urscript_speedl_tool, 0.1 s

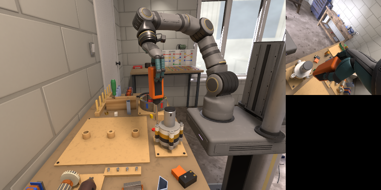R 43 101 473, 0 100 0, 27 0 -96, 35, tips 14 12 105, 18 60 105, 3 60 105. Base. Camera 383, -1 33 94, 100 3 0

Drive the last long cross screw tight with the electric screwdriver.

speedl(in_tool([0.000, 0.000, 0.000, 0.02, 0.01, -0.14]), a=5)
rq_move(192)
set_thumb([0.000, 0.000, 0.000])
set_index([0.000, 0.000, 0.000])
set_middle([0.000, 0.000, 0.000])
set_base([0.000, 0.000, 0.00])
